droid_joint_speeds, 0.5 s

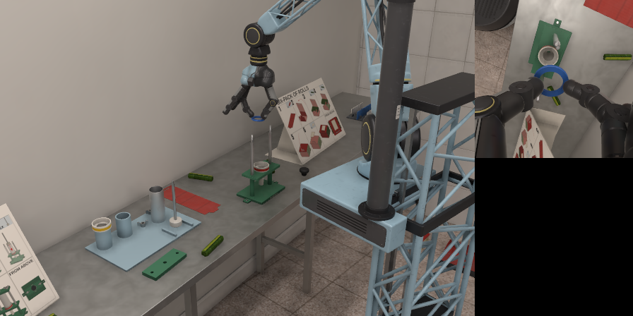R joints 38 18 46 117 -15 51 -14, 597 17 1111, 1 2 -100, 87 49 2, 24, tips 0 -26 175, 30 108 170, 0 22 177, -30 106 171. Torso joints 535. Base. Camera -696 1163 1729, 70 -57 -42, -64 -77 -1

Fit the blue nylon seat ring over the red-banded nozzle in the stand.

[-0.20, 0.38, -0.30, 0.16, -0.40, -0.46, 0.34, 0.94, 0.000, 0.000, 0.000, 0.000, 0.000, 0.000, 0.000, 0.000, 0.000, 0.000, 0.000, 0.000, 0.000, 0.000, 0.000, 0.000]
